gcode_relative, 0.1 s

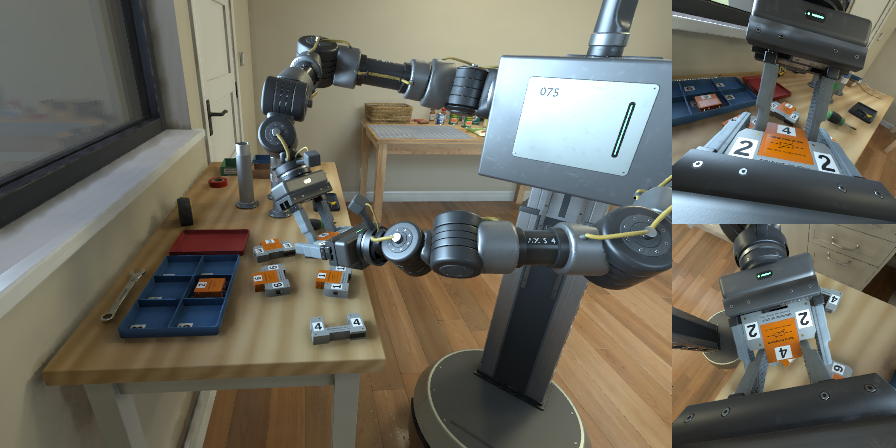R 540 -314 111, 1 57 -82, 100 -1 0, 45. L 540 -322 98, 0 -96 -26, -100 0 0, 89. Camera 1023 124 445, -69 -58 -43, -65 76 3

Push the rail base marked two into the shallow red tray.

T1 G91 G1 X0.3 Y-3.3 Z-0.7 A0.0 B0.0 C0.0 S34.6
T2 G91 G1 X-0.4 Y2.7 Z0.3 A0.0 B0.0 C0.0 S80.0
